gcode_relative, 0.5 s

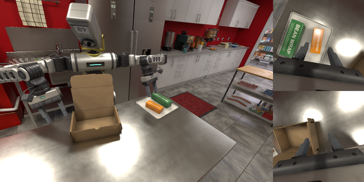R 451 -222 1089, 24 26 -94, -2 -96 -27, 60. L 385 308 1087, 38 17 -91, 42 -91 0, 60. Base. Camera 979 -97 1495, -78 38 -49, 39 92 8

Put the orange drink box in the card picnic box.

T1 G91 G1 X-0.8 Y-1.4 Z0.6 A1.1 B-1.3 C0.1 S59.7
T2 G91 G1 X-2.3 Y5.8 Z-5.7 A0.1 B-0.7 C0.9 S68.1
